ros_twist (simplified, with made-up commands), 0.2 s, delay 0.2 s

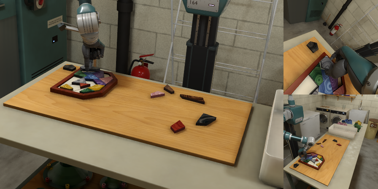R 442 -332 53, 6 1 -100, -96 -26 -6, 21, tips 16 22 125, 15 73 126, 6 43 68, -10 41 61, -21 40 54. Base. Camera 1771 382 656, -85 -31 -43, -37 93 7

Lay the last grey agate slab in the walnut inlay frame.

twist: {linear: {x: -0.001, y: 0.003, z: -0.002}, angular: {x: 0.00, y: 0.00, z: 0.00}}
gripper: {position: 0.007}
thumb: {thumb_x: -0.007, thumb_y: 0.000, thumb_z: -0.001}
index: {index_x: 0.000, index_y: 0.000, index_z: 0.000}
middle: {middle_x: 0.000, middle_y: 0.000, middle_z: 0.000}
ring: {ring_x: 0.000, ring_y: 0.000, ring_z: 0.000}
little: {little_x: 0.000, little_y: 0.000, little_z: 0.000}
cmd_vel: {linear: {x: 0.000, y: 0.000}, angular: {z: 0.00}}
